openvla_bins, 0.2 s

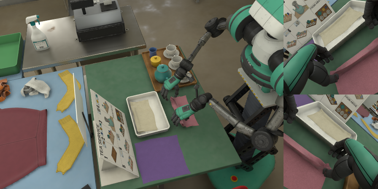R 177 16 1656, 8 74 67, -93 30 -21, 43, tips 15 18 124, 21 75 125, 4 75 126, -13 76 121, -28 78 109. L 219 139 1535, 2 63 78, 99 -9 4, 42, tips 15 -18 124, 21 -75 125, 4 -75 125, -13 -76 122, -28 -77 110. Base. Camera 1282, -7 -68 -73

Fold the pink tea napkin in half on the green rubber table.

128 128 128 128 128 128 113 128 128 128 128 128 128 128 128 128 128 128 128 128 128 128 128 128 128 128 128 128 113 128 128 128 128 128 128 128 128 128 128 128 128 128 128 128 128 128 128
